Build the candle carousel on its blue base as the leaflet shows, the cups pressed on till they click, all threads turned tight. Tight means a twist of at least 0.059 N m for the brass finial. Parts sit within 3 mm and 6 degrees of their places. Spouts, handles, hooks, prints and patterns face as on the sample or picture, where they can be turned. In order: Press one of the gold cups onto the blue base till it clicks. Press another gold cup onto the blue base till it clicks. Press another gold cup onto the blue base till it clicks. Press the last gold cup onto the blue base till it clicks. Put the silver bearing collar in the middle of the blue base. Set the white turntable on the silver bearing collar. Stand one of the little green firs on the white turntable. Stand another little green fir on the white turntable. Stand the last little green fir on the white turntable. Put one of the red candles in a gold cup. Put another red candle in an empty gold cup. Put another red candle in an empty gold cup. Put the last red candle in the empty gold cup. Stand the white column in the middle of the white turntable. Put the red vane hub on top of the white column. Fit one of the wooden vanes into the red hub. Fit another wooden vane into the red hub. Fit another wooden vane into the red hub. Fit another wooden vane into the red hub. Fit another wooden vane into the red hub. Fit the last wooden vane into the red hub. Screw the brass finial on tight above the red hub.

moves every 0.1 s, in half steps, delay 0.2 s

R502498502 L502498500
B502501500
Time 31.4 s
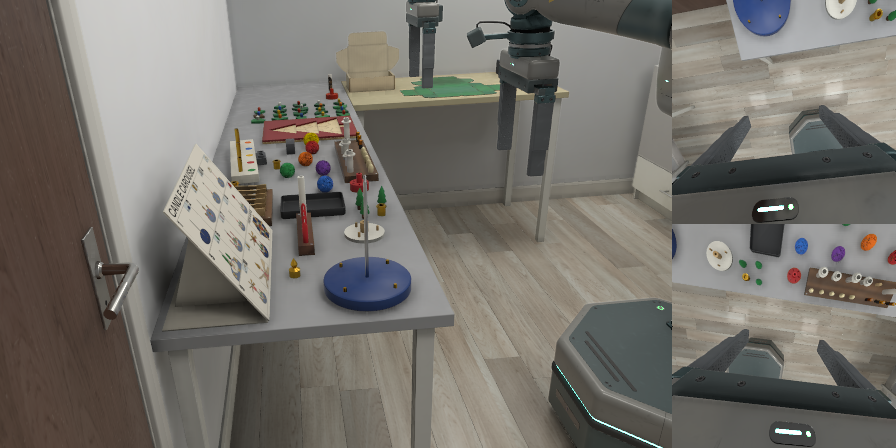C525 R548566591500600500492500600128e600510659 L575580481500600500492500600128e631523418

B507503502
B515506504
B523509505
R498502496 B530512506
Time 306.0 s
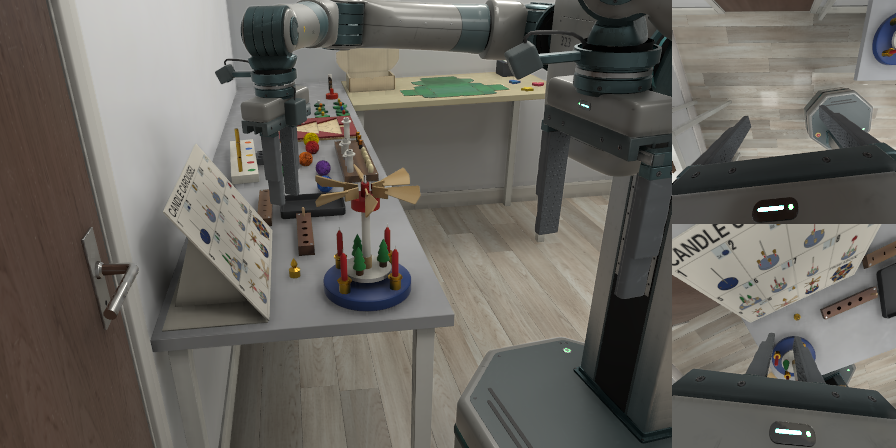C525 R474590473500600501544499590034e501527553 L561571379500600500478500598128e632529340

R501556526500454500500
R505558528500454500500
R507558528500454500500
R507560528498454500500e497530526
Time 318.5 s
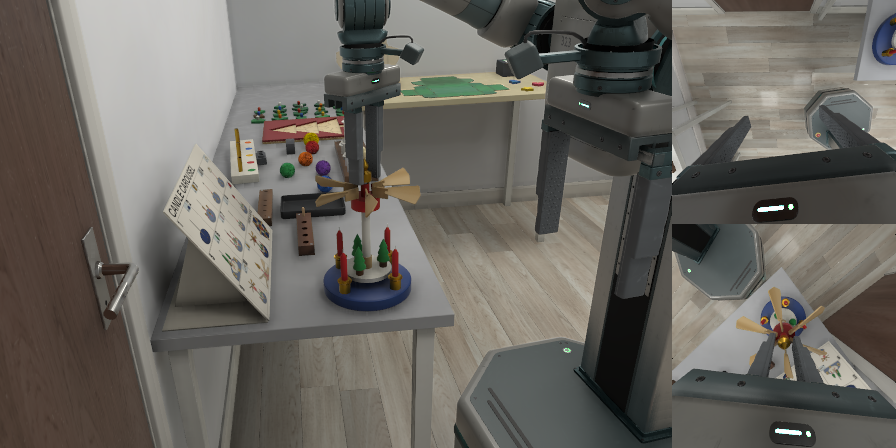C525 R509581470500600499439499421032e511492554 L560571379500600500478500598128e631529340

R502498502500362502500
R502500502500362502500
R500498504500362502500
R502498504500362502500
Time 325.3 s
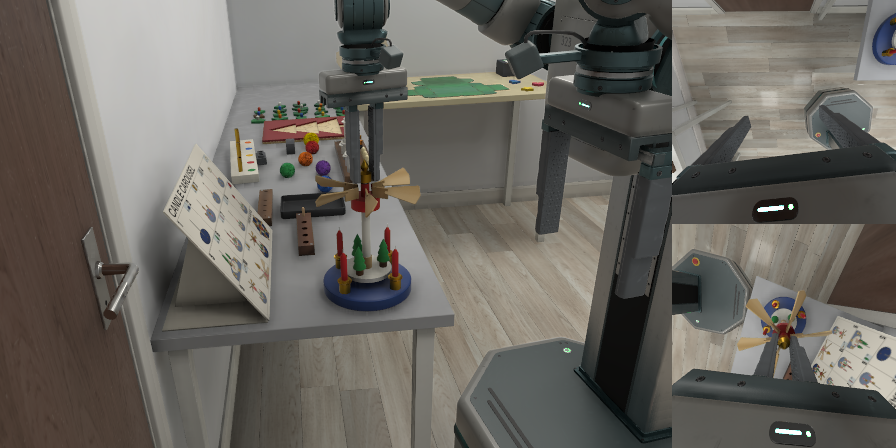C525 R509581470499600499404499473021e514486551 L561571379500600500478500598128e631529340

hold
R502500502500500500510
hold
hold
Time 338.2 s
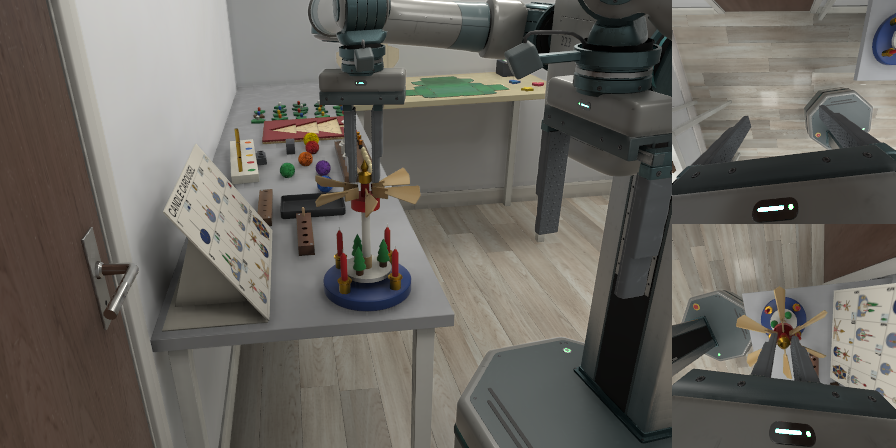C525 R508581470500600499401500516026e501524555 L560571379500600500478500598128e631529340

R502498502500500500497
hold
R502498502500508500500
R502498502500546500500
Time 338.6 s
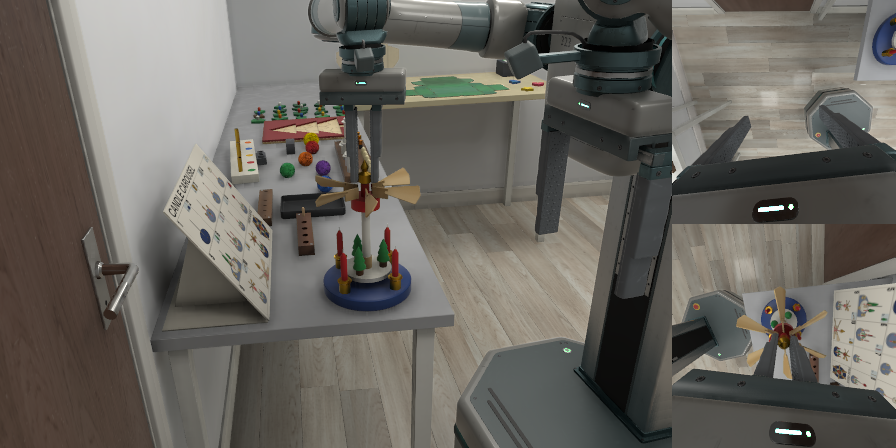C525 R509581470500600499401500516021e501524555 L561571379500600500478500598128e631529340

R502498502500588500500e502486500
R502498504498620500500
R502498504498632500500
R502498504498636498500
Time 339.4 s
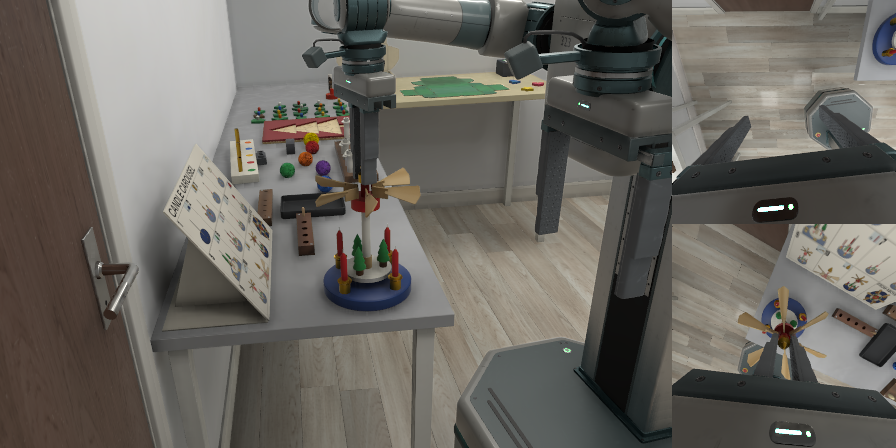C525 R508581470499600499471500596021e502520556 L560571379500600500478500598128e632529340

R502498502498638498500
R502498502498638498500
R502498502498638500500e506472500
R502498502500638500500
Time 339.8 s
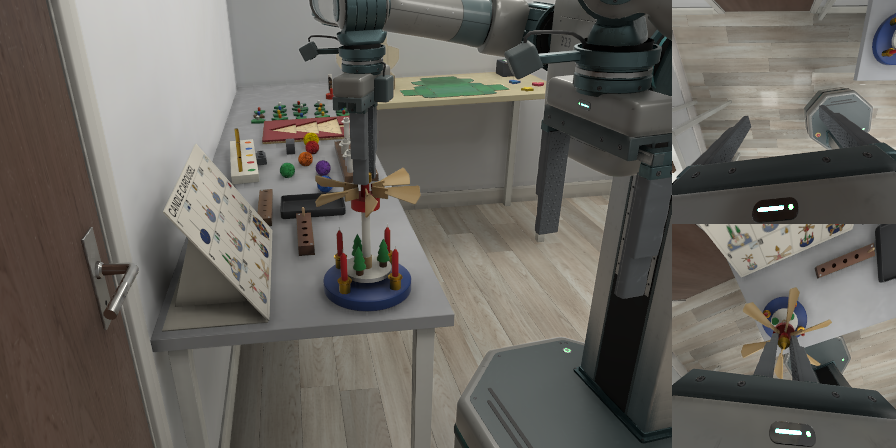C525 R509581470500600499550501587021e502516556 L560571379500600500478500598128e631529340

R502498502500638500500
R502498502498638498500
R502498502498638500500
R502498502498638500500
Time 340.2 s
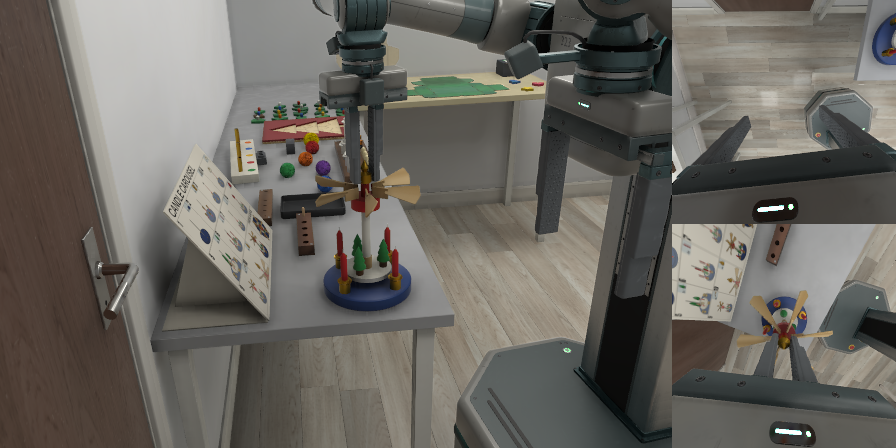C525 R509581470500600500597501523021e503512556 L561571379500600500478500598128e631529340

R500498502500638498500e510468496
R502498502498638498500
R502498502498638500500
R502498502500638500500
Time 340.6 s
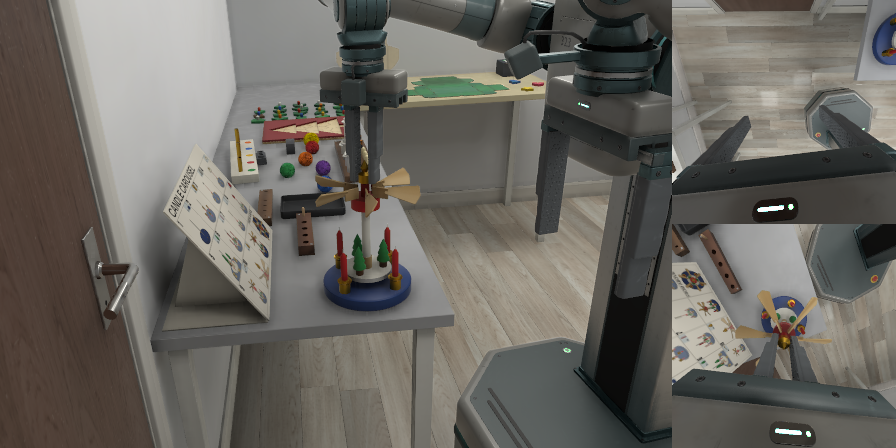C525 R509582470500600499584500445021e505507556 L561571379500600500478500598128e631529340

R500498502500638498500
R500498502500640498500
R502498502498638500500
R500498502500638500500
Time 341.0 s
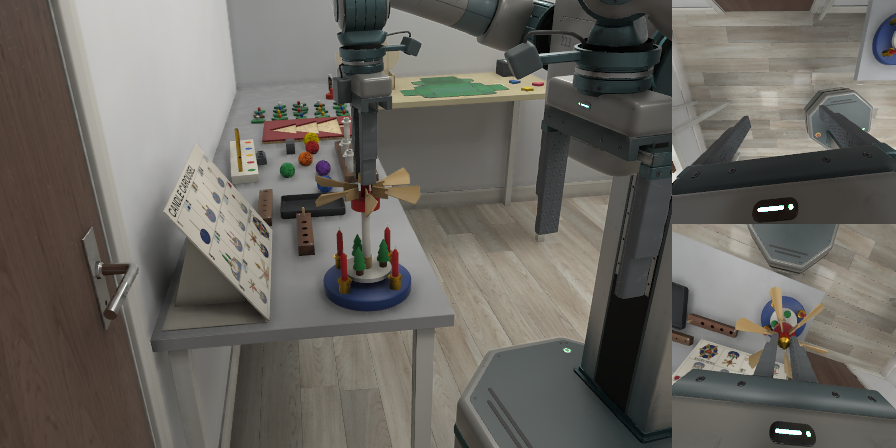C525 R509582470500600499517499402021e506501555 L561571379500600500478500598128e631529340

R500498502500638500500e517460487
R502498502500638500500
R500498502500630500500
R502498502498594500500
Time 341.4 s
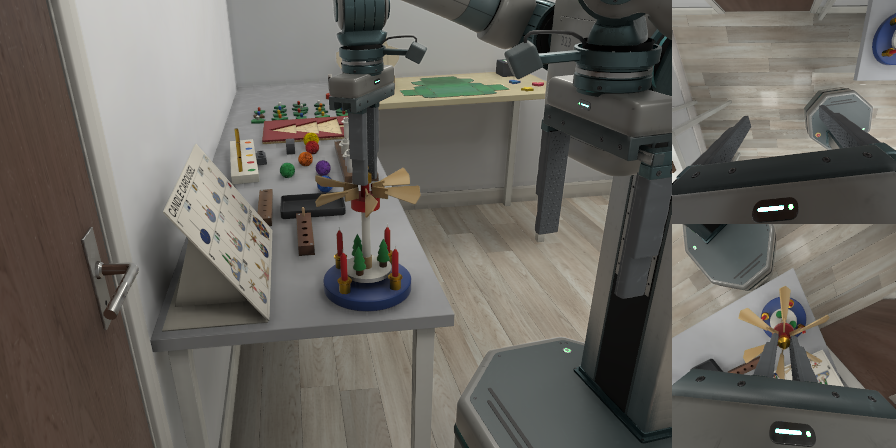C525 R509582470500600499440499420021e509496554 L561571379500600500478500598128e631529340

hold
hold
R500498502500504500500
hold
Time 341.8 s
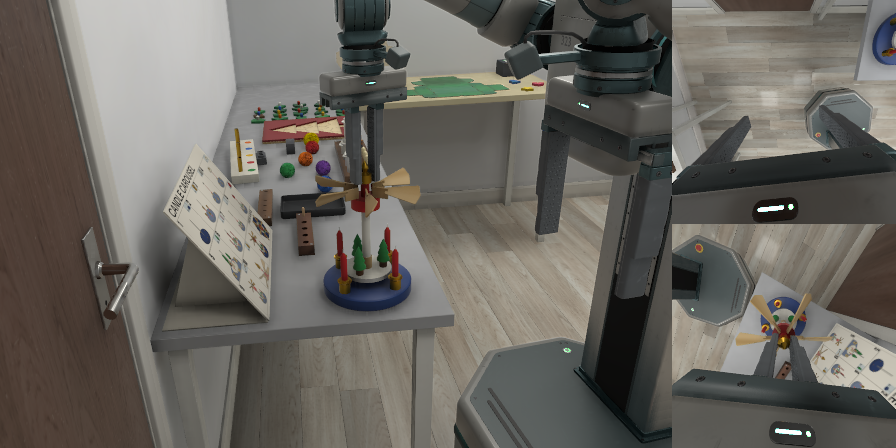C525 R509582470499600499409499459021e512490553 L561571379500600500478500598128e631529340

hold
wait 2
R500498502500500500490
R500498502500500500490
R500500502500502500490
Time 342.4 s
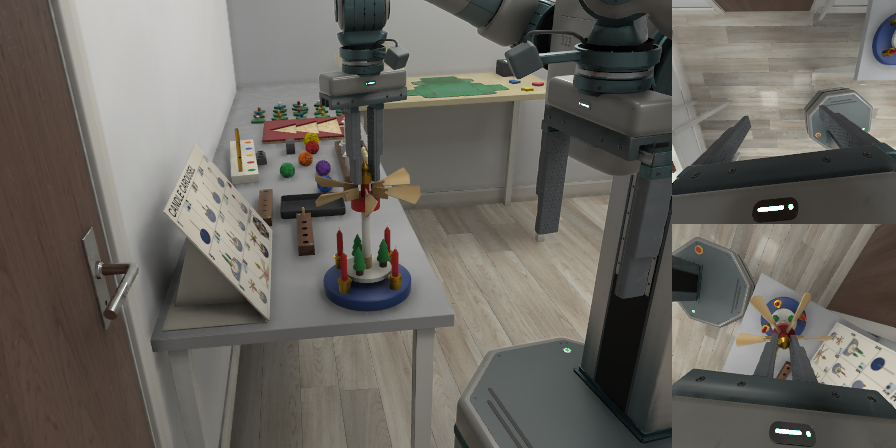C525 R509582470500600499408499460021e512490553 L561571379500600500478500598128e632529340

R502504502500506500500
R502504502500508500500
R502504502500508500500
R502504502500510500500
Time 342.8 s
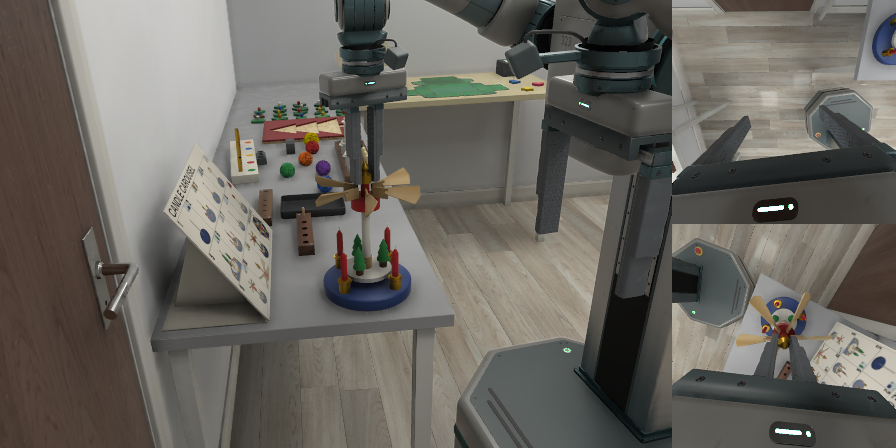C525 R509582470500600499408499462021e512490553 L561571379500600500478500598128e631529340

R502504502500508500500
R500504502500506500500
hold
hold
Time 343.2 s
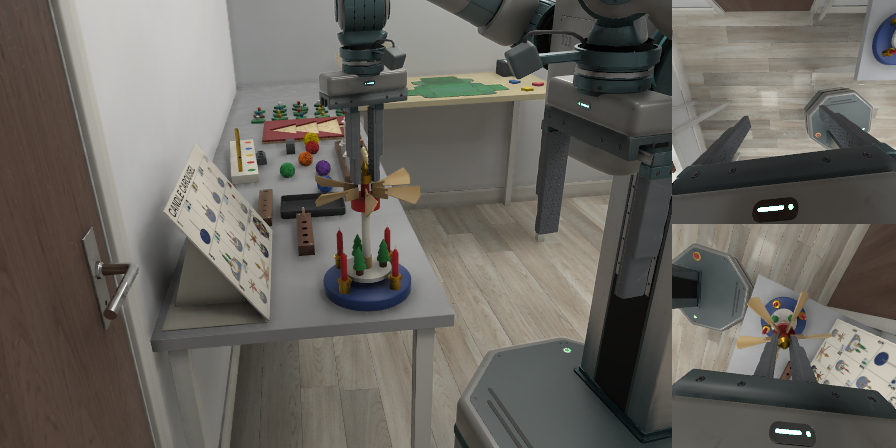C525 R509582470500600499406499466021e512489552 L561571379500600500478500598128e631529340

R500504502500504500500
R500504502500506500500
R502504502500508500500
R502504502500510500500
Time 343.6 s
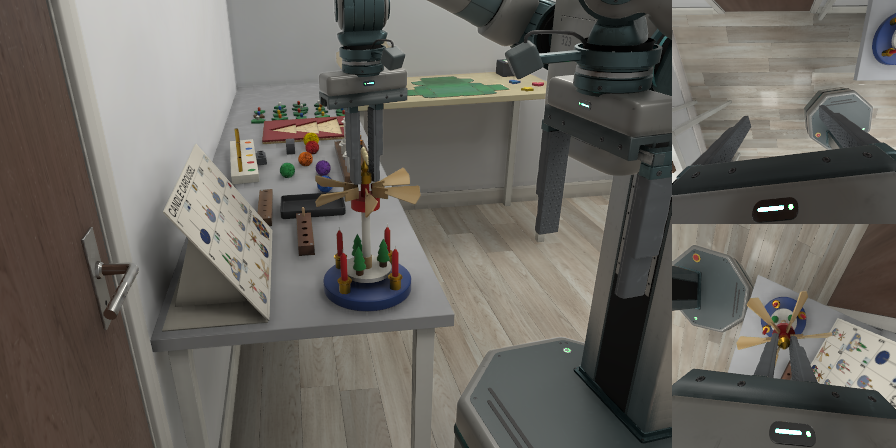C525 R509582470500600499405499468021e512489552 L561571379500600500478500598128e631529340

R502504502500510500500
R502504502500510500500
hold
hold
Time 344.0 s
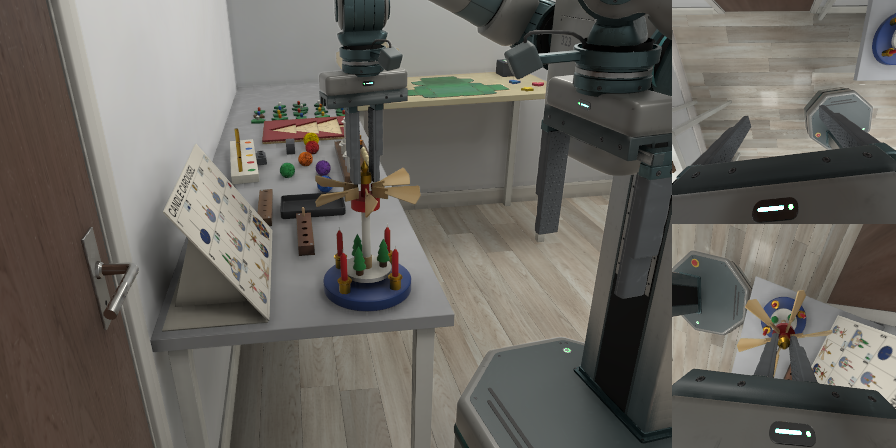C525 R509582470500600499404499473021e512489552 L561571379500600500478500598128e631529340

hold
R502504502500500500510
hold
R502502502500492500500
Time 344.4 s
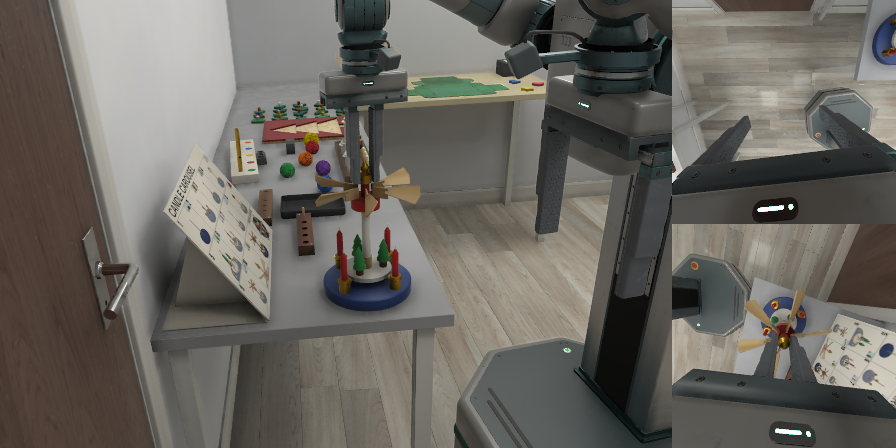C525 R509582470499600499403499475026e512488552 L561571379500600500478500598128e631529340

R502498504500456500500
R502496504500414500500
R500498504500382502500
R500498502500370502500
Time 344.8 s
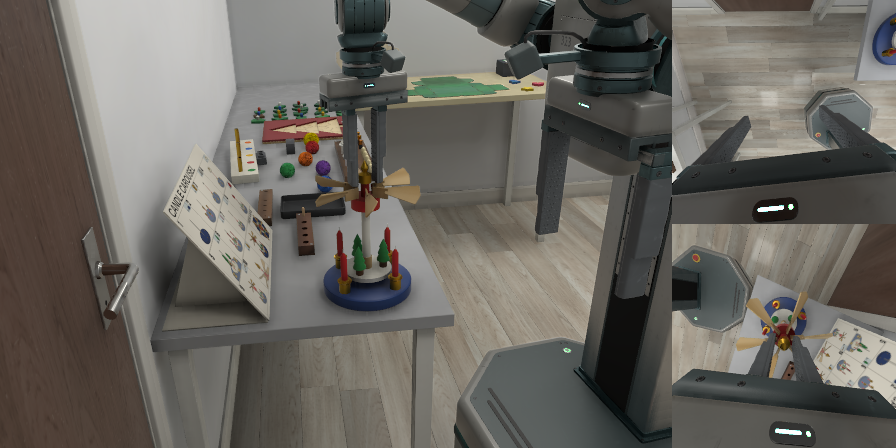C525 R509582470500600500408500461031e512489552 L561571379500600500478500598128e631529340

R500498502500366502500
R502498502500366500500e484538505
R502498502500366500500
R502498502500366502500
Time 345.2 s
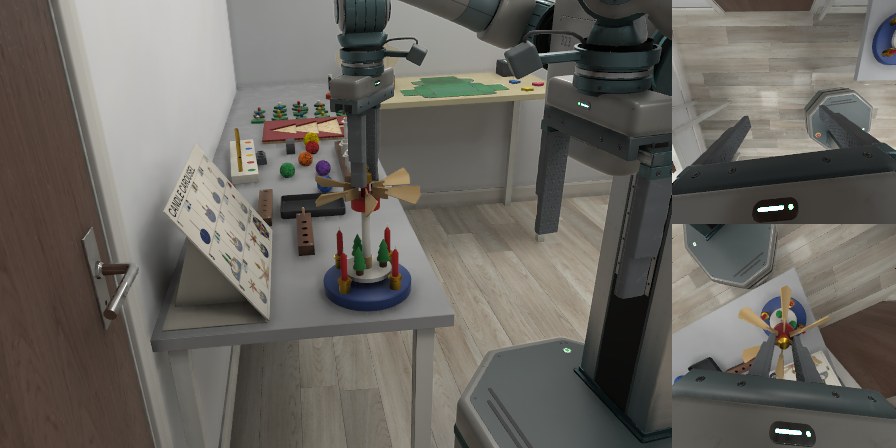C525 R509582470499600499459499409031e509496554 L560571379500600500478500598128e632529340

R502498504500364502500
R502498504500364502500
R500498502500364500500
R500498502500366500500
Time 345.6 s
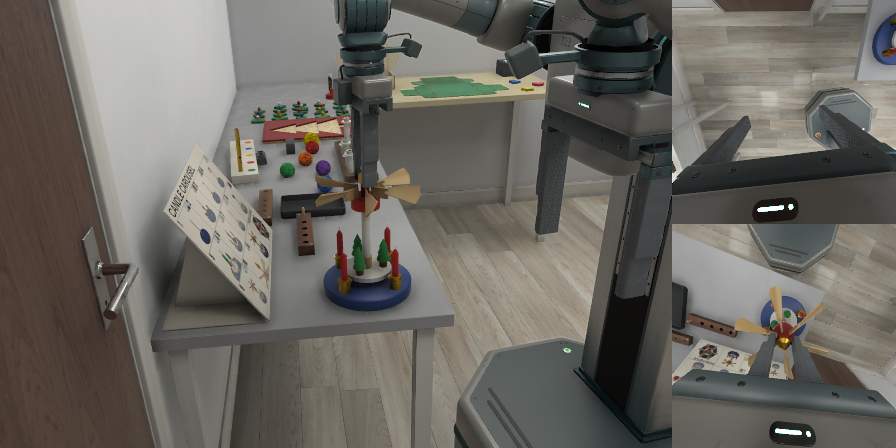C525 R509582470499600499537500407031e506502555 L561571379500600500478500598128e632529340

R500498502500366502500e492528498
R502498504500366502500
R502496502500364502500
R502498502500364500500
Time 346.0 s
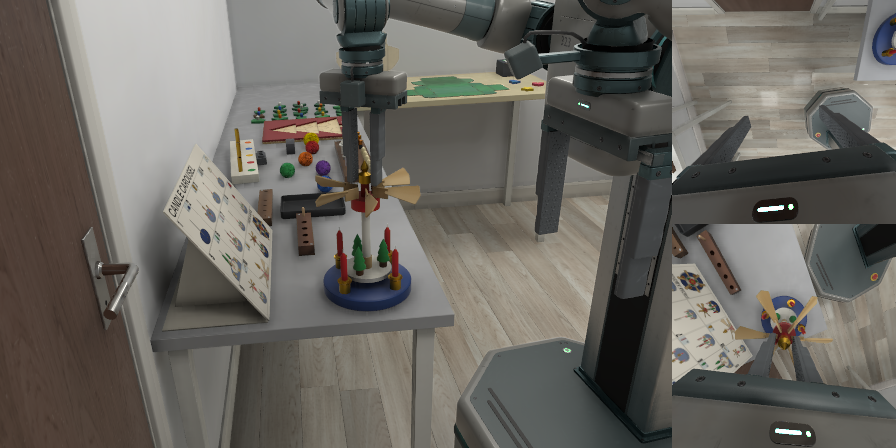C525 R508582470500600499592500462031e504508556 L560571379500600500478500598128e632529340

R500498502500364500500
R500498502500364502500e494526498
R502498502500364502500
R502498502500366502500
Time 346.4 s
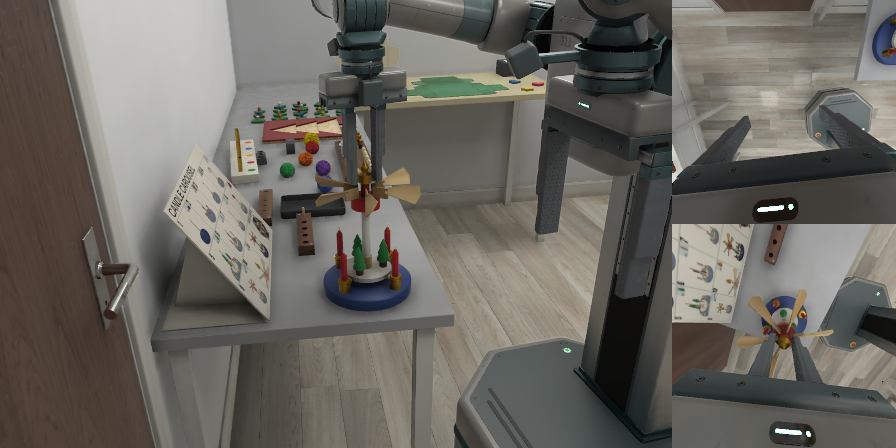C525 R508582470500600499592500540031e503513556 L560571379500600500478500598128e631529340

R502498502500366502500
R502498502500366502500
R502498502502364502500e498516492
R502498502502364502500
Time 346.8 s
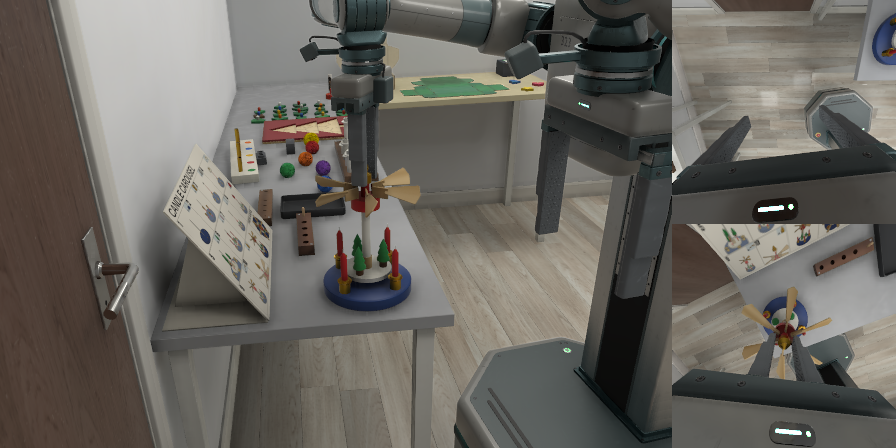C525 R508582470500600499536501593031e502517556 L561571379500600500478500598128e631529340

R502498502502364502500
R502498502500366502500
R500498502500366500500
R500498504500372500500
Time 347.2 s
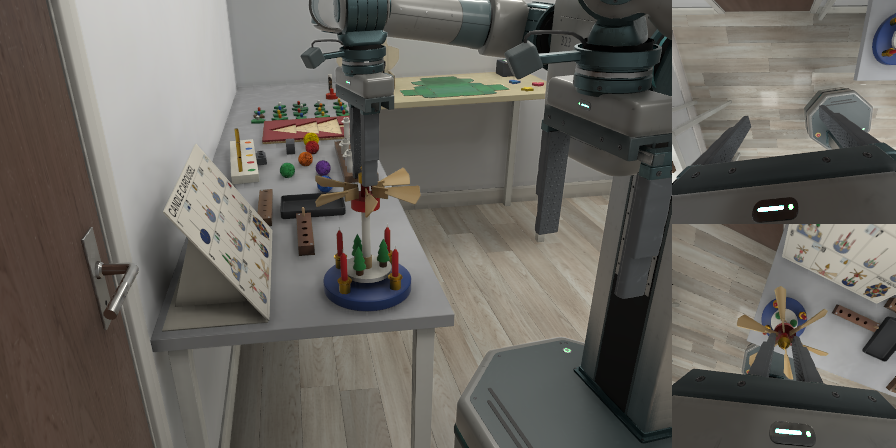C525 R509582470499600499458500591031e502520555 L561571379500600500478500598128e631529340

R500498502500408500500
R502498502
hold
R502498504500496502497
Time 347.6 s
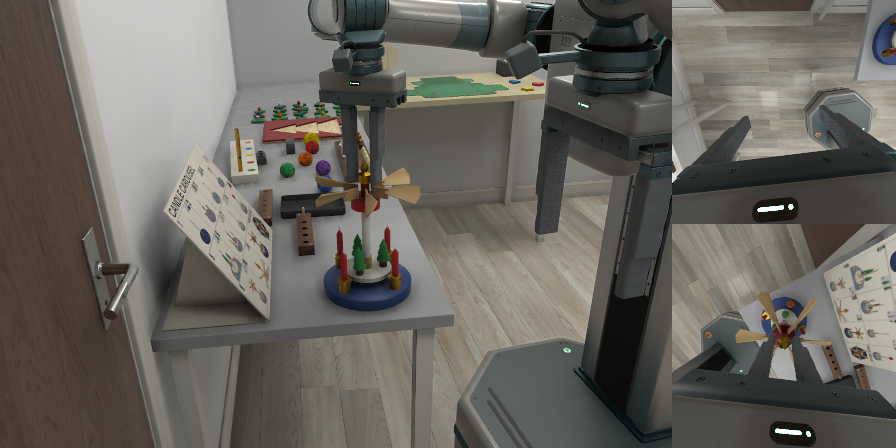C525 R508582470500600499411501545031e501523555 L560571379500600500478500598128e631529340

R502498504500500502496
hold
R502498502500500500497
hold
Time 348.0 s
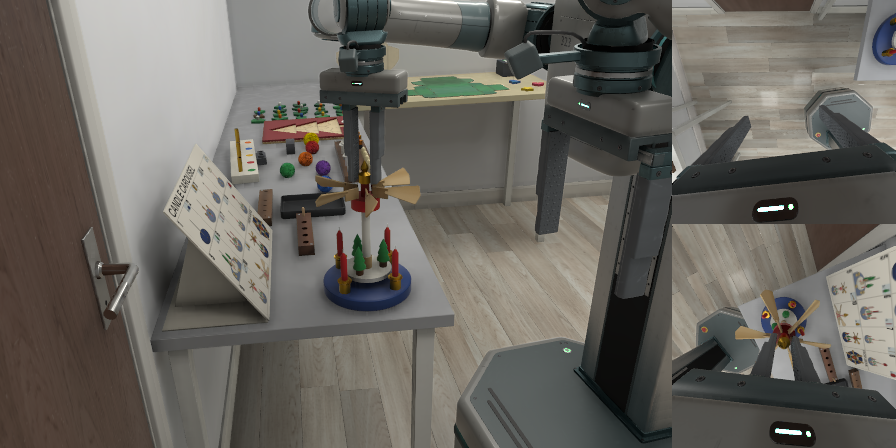C525 R509582470499600499409500542027e501523555 L561571379500600500478500598128e631529340

R502498502500500500497
hold
R502498502500500500497
hold
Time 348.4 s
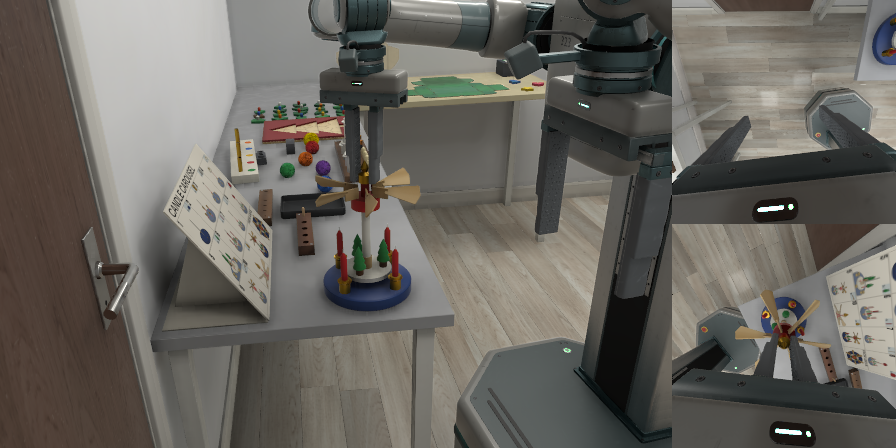C525 R509582470500600499409500542021e501523555 L560571379500600500478500598128e631529340

hold
R502498502500508500496
R502498502500542500508
R502498502498584500500e502486500
R500498502498614498500
R500498502498628498500
R500498502500632498500
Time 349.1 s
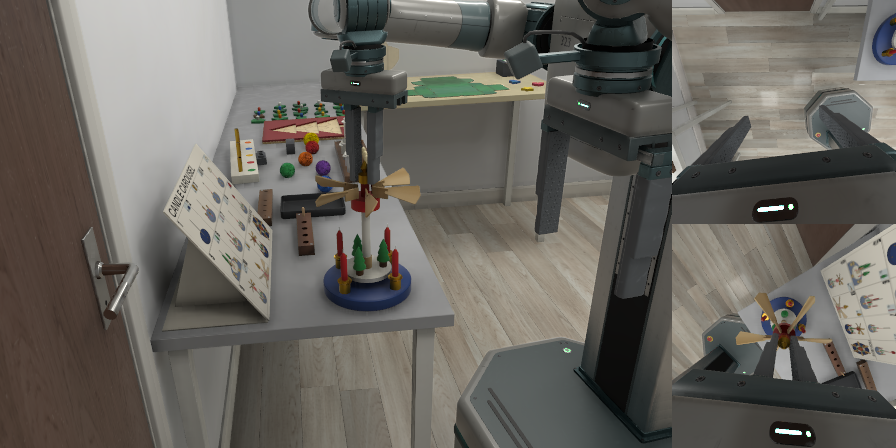C525 R509582470499600499420500560022e501522555 L560571379500600500478500598128e632529340

R502498502500632500500
R502498502500632500500e504478500
R502498502498632500500
R502498502498632498500
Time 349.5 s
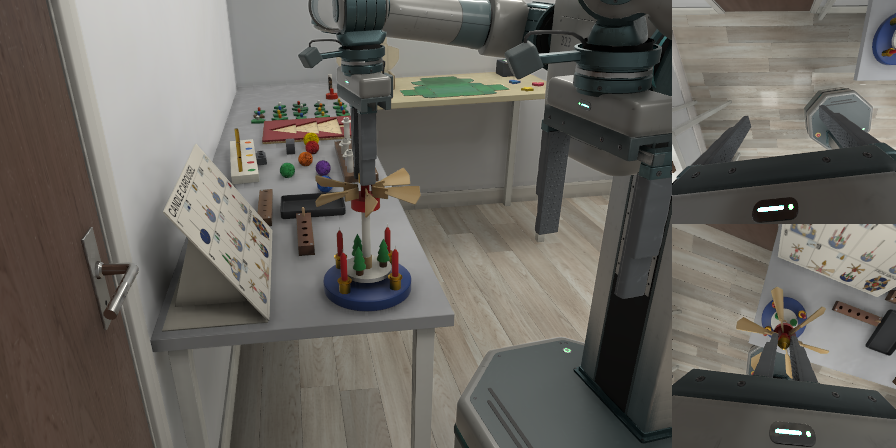C525 R508582470500600500483500599022e502519555 L561571379500600500478500598128e632529340

R502498502498632498500
R502498502498632498500
R502498502498632500500e506474500
R500498502498632500500
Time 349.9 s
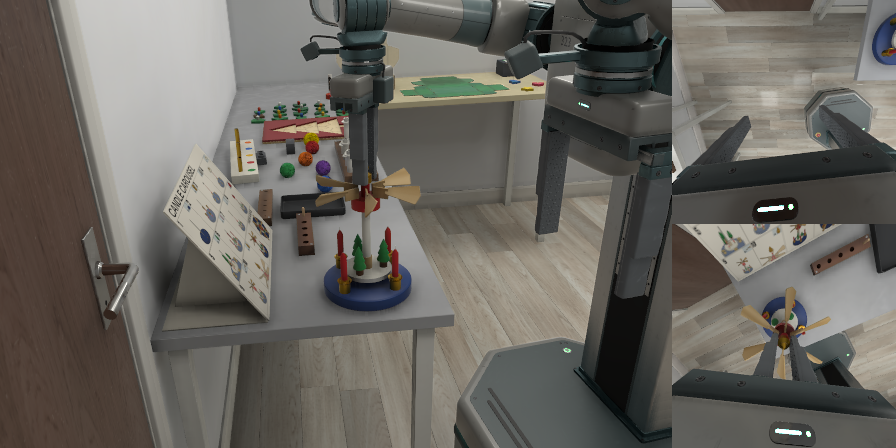C525 R509582470500600500557500582022e502516555 L561571379500600500478500598128e632529340

R502498502498632500500
R502498502498632500500
R502498502498632500500
R500498502498632500500e508472498
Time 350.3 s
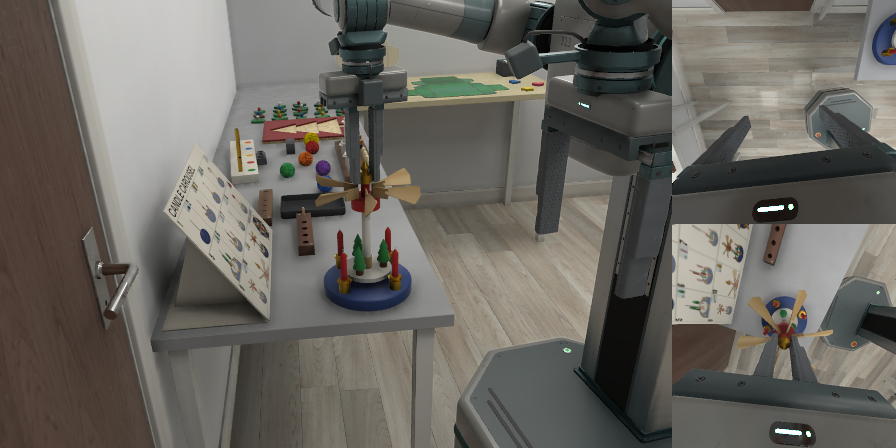C525 R509582470500600499598500519022e503511556 L561571379500600500478500598128e631529340

R500498502500632498500
R500498502500632498500
R500498502500632498500
R502498504498632500500
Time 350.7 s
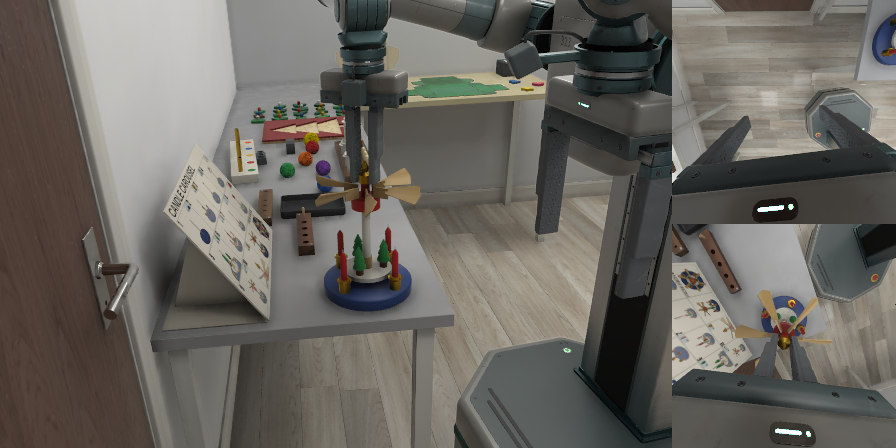C525 R509582470500600499584500445022e505507556 L561571379500600500478500598128e631529340

R502498502500632500500e514464493
R502496504500632500500
R500496502500632498500
R500496502498632498500
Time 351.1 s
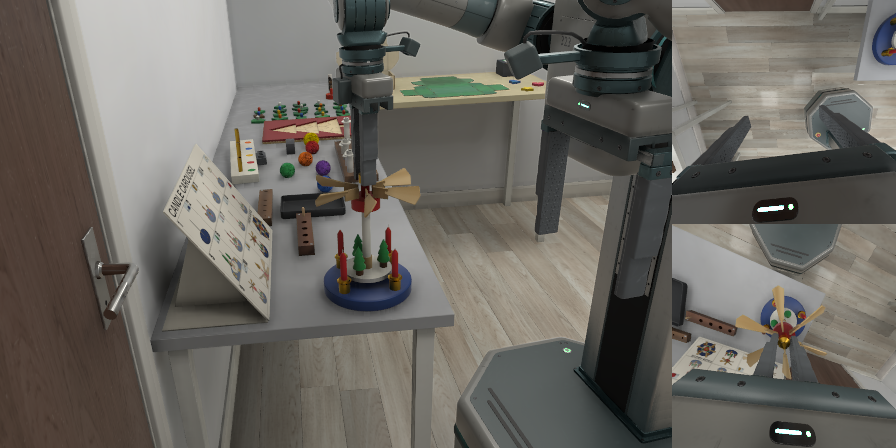C525 R509582470500600499521499402022e506502555 L560571379500600500478500598128e631529340

R500496502500632500500
R502498502500632500500
R502498502500624500500
R502498502498588500500
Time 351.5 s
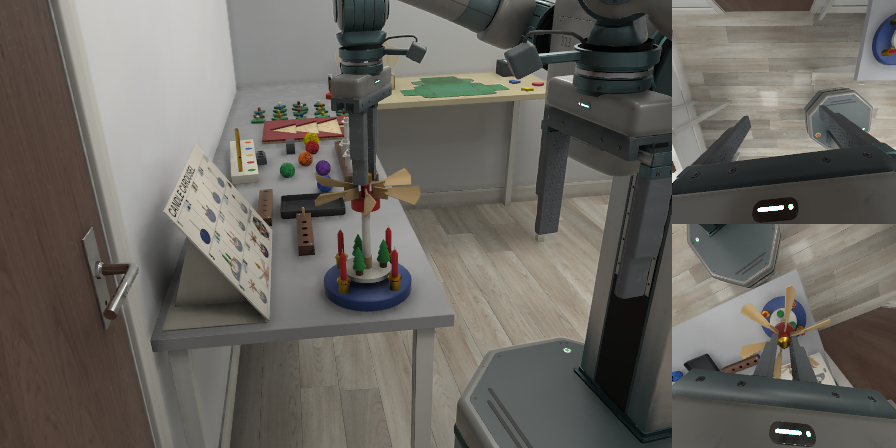C525 R508582470500600499447499415022e509495554 L560571379500600500478500598128e631529340

R502496502498548500500
hold
hold
hold
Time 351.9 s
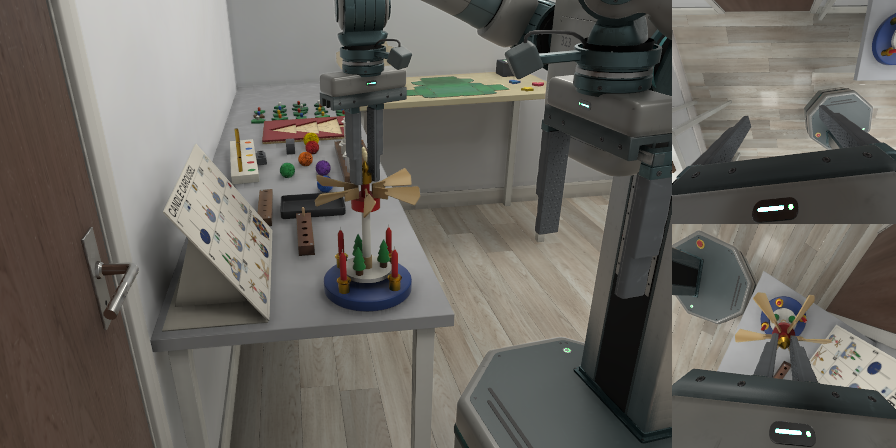C525 R509582470499600499410499457021e511491553 L561571379500600500478500598128e631529340

hold
R500498502500500500490
hold
R500500502500504500500
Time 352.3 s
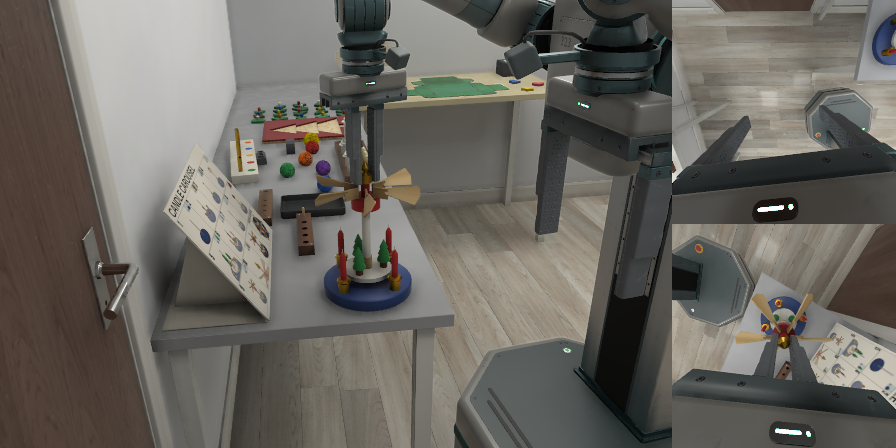C525 R509582470499600499409499459021e511490553 L560571379500600500478500598128e631529340

R500502502500506500500
R500502502500508500500
R502502502500510500500
R502502502500512500500
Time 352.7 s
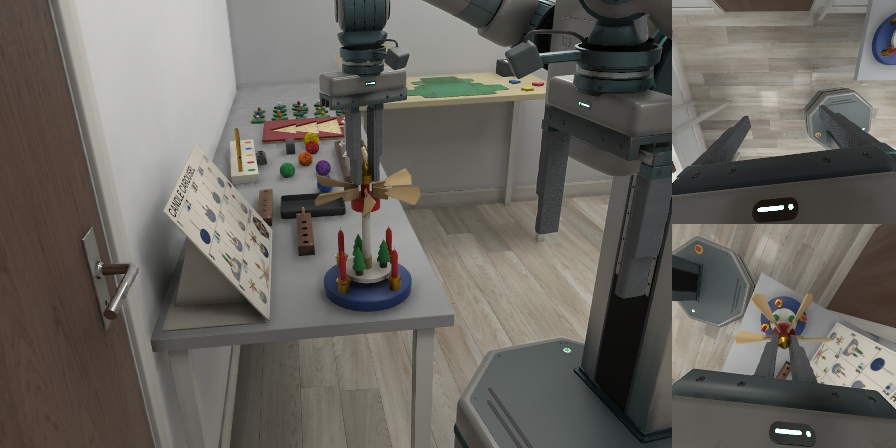C525 R509582470500600499408499460020e511491553 L561571379500600500478500598128e631529340

R502502502500512500500
hold
hold
hold
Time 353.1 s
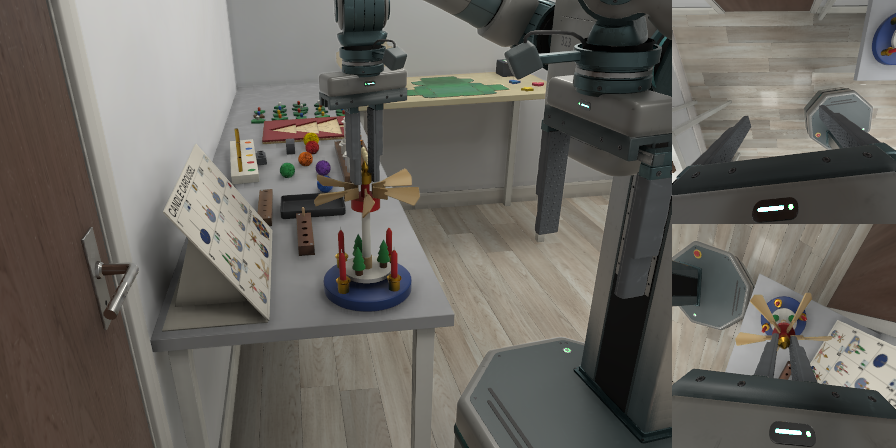C525 R509582470500600499407499464020e512490552 L561571379500600500478500598128e631529340

R502502504500504500514
hold
hold
hold
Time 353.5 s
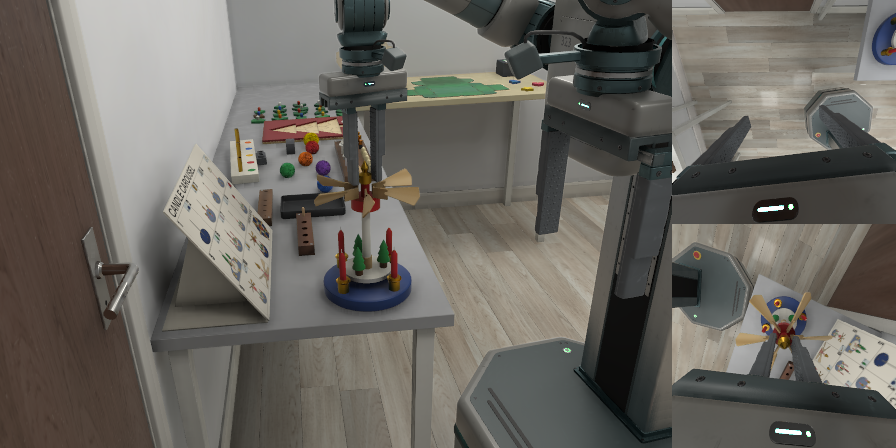C525 R509582470500600500406500465034e512490552 L561571379500600500478500598128e631529340

R502494502
R502478502
R502456502
R504426502
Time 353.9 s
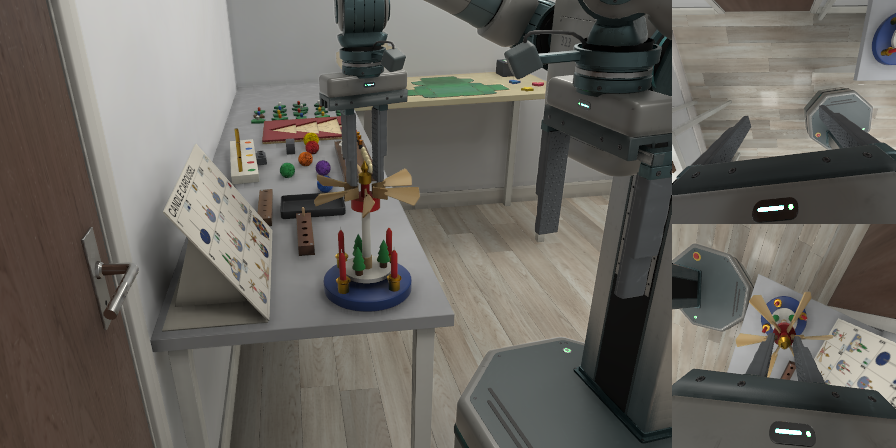C525 R509582470500600500406500466034e512490552 L560571379500600500478500598128e631529340

R512406505
R541410512
R571426520
R593450525
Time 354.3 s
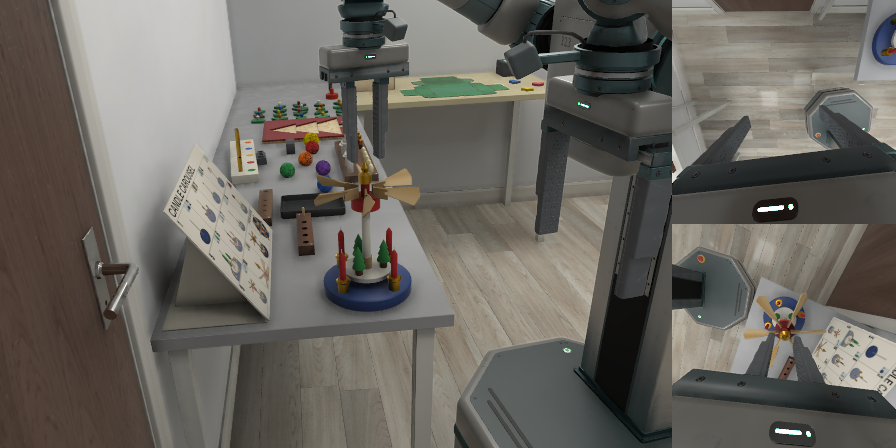C525 R510570470500600499406499466034e514485554 L560571379500600500478500598128e631529340

R597464527e541440514
R583478524e546436506
R563484517e548438500
R539492510e532462496
